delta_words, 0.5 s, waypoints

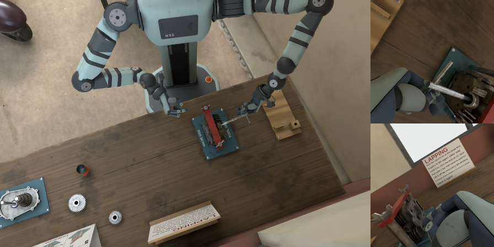R -28 1234 457, 97 17 -16, -16 1 -99, 0, tips 17 37 67, 15 40 104, 5 37 62, -8 34 55. L 189 1213 434, -91 28 -30, -33 -94 12, 0, tips 12 -52 97, 18 -35 102, 4 -24 94, -9 -37 47. Base. Camera 1335, -2 95 31, 100 2 0

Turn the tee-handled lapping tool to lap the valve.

R right 2 down 1 tipleft 1t500500500i500499500m500500500r500500500 L right 16 down 18 near 10 tipnear 56 cw 17 tipright 19t507480485i496514492m499501499r500501500 B500500499
